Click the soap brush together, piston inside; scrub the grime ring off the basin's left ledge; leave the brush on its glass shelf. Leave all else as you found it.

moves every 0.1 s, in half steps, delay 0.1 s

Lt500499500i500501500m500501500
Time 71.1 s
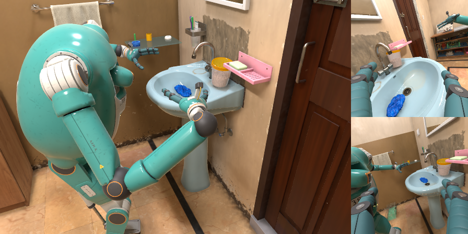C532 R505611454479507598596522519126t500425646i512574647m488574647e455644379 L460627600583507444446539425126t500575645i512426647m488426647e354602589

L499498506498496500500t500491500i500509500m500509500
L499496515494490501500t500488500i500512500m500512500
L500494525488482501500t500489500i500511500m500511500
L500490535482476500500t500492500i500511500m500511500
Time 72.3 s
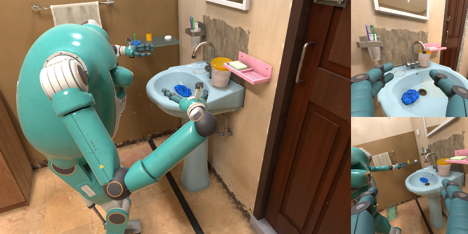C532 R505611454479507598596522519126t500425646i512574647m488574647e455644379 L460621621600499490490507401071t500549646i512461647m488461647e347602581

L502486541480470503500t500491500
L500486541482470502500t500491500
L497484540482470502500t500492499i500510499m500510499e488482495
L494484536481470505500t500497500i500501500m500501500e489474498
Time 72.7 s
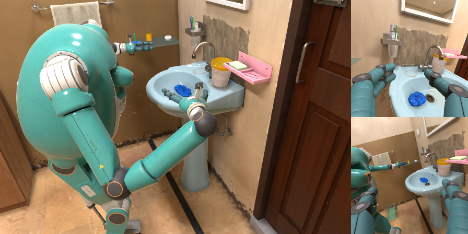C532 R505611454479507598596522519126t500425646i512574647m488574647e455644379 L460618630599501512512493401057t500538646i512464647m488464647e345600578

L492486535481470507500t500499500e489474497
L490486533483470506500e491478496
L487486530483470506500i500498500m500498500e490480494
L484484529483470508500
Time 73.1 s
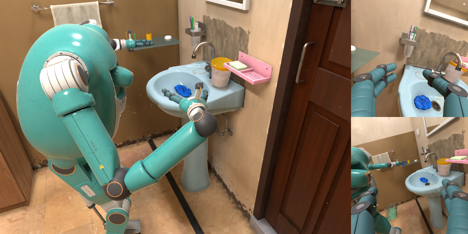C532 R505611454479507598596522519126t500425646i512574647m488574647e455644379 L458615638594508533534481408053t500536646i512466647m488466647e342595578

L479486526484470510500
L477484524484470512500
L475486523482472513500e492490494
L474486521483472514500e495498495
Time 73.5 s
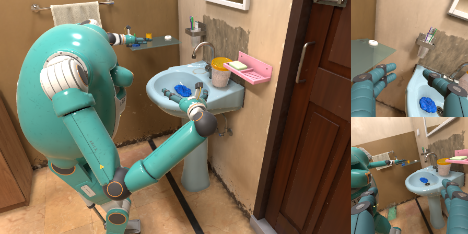C532 R505611454479507598596522519126t500425646i512574647m488574647e455644379 L452612645582523553558473423054t500536646i512465647m488465647e340590576

L469486518485472516500e497500497
L467486516485472516500e500498500
L463486515483474516500e500494502
L462486511484474518500e504490507
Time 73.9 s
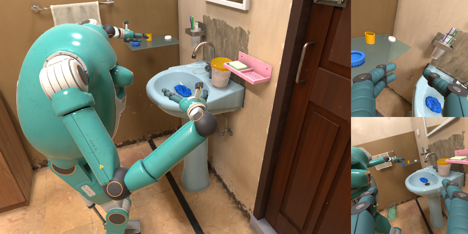C532 R505611454479507598596522519126t500425646i512574647m488574647e455644380 L445609648566539564575473440054t500536646i512465647m488465647e340590576

L459486510484474520500e505486511
L457486508484474520500e508486515
L455488509482474521500e508486517
L455488509483474523500e513486521
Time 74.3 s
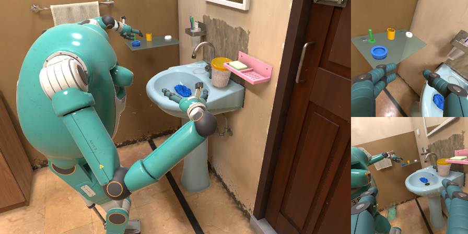C532 R505611454479507598596522519126t500425646i512574647m488574647e455644379 L436607650549553569587478456054t500536646i512465647m488465647e340587578

L457488508485474522500e516486525
L457488508485474522500e519486526
L455488509483476523500e521488528
L454488507482476521500e524490529
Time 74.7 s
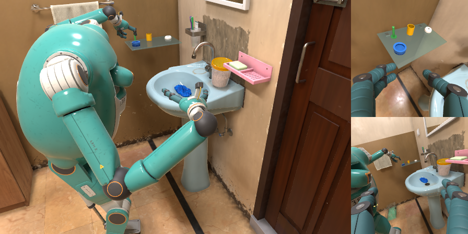C532 R505611454479507598596522519126t500425646i512574647m488574647e455644379 L426605652525568569596489476054t500536646i512465647m488465647e344585583

L460488506486478518500e521492526
L470492505491482515500e517492520
L484498504494490510500e514496513
L494498501
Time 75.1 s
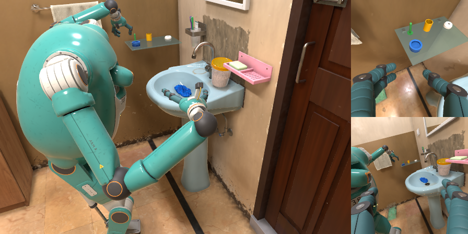C532 R505611454479507598596522519126t500425646i512574647m488574647e455644380 L418603653507576565600499490054t500536646i512465647m488465647e348583588

hold
hold
hold
B501502500
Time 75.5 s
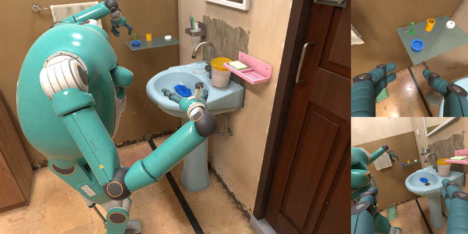C532 R505611454479507598596522519126t500425646i512574647m488574647e455644379 L418603653506577564600500491054t500536646i512465647m488465647e348583588

B502506498
B505512497
B508518496
B510523494
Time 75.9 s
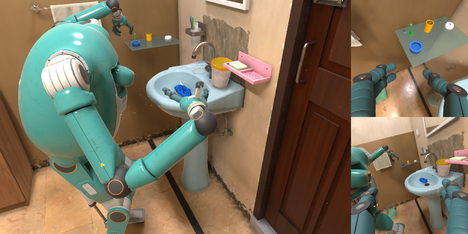C532 R506611457480507598596522518126t500425646i512574647m488574647e456644382 L420603656506576564600500490054t500536646i512465647m488465647e350583591

B512527493
B513531492
B514534492
B515535491
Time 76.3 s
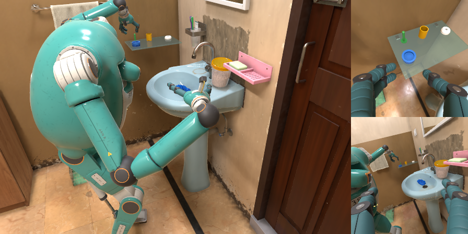C532 R510611468482507598596522516126t500425646i512574647m488574647e458644393 L428603668508576564599500488054t500536646i512465647m488465647e356583604

B515535491
B515535491
B514533491
B513530492
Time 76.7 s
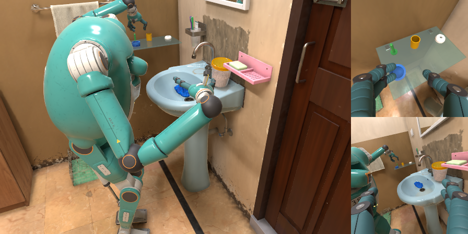C532 R516611481485507599597522513126t500425646i512574647m488574647e461644407 L439603684510577564599500486054t500536646i512465647m488465647e365583621

B511527493
B510523495
B508518496
B505512497
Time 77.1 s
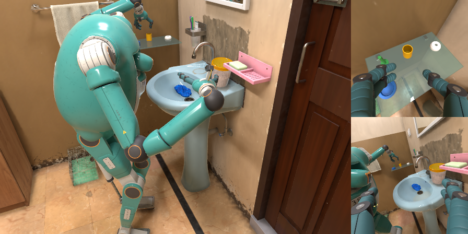C532 R520611491487507599597522511126t500425646i512574647m488574647e465644420 L448603696511577563599500484054t500536646i512465647m488465647e374583636

B502506498
hold
hold
hold
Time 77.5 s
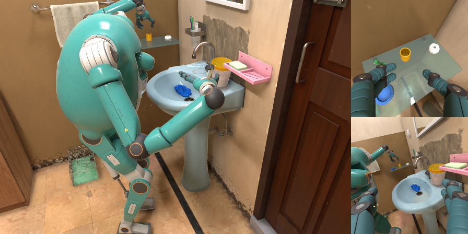C532 R520611492487507599597522511126t500425646i512574647m488574647e465644421 L449603697511576563599500483054t500536646i512465647m488465647e375583638

hold
L501502504t500499500i500501500m500501500
L499512513t500496499i500503499m500503499e507522502
L498524527t500486497i500510498m500510498e514546505
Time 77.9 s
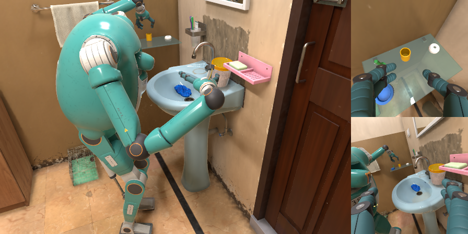C532 R520611492487507599597522511126t500425646i512574647m488574647e465644421 L449603697511576564599500483053t500535646i512465647m488465647e375583638

L496544550t500494499i500504499m500504499e524566506
L496558567t500502501i500500501m500500501e524560504
L496560567
L498554558t500505501
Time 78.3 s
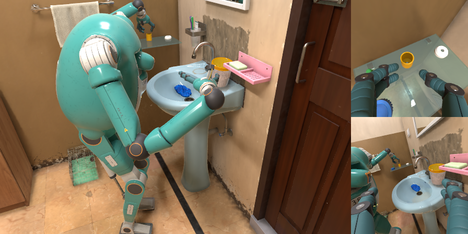C532 R520611492487507599597522511126t500425646i512574647m488574647e465644421 L448613709511577563599500483043t500530645i512470646m488470646e379594639

L501544545i500499500m500499500
L504536534
L503526522
L503516512t500495500i500505500m500505500
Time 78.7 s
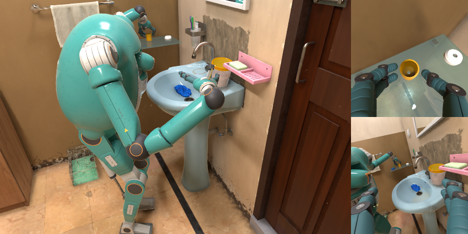C532 R520611492487507599597522511126t500425646i512574647m488574647e465644421 L448622718511577563599499483048t500533646i512468647m488468647e382599640

L501508506
Lt500495500i500505500m500505500
Lt500494500i500505500m500505500
L500500500t500494500i500505500m500505500
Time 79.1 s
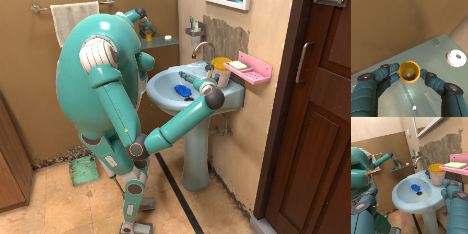C532 R520611492487507599597522511126t500425646i512574647m488574647e465644421 L449624719511576563599499483038t500528646i512473647m488473647e383600640

Lt500499500i500505500m500502500
Lt500492497i500505498m500506498
Lt500478491i500516494m500517494
Lt500465483i500525490m500526490
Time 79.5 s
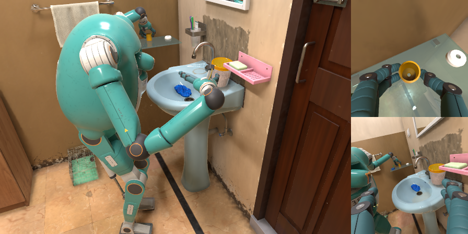C532 R520611492487507599597522511126t500425646i512574647m488574647e465644421 L449624719511576563599499483034t500526646i512475647m488475647e383600640

Lt500463481i500528488m500529488
Li500528489
L500498500t500465482i500529488
L500490500
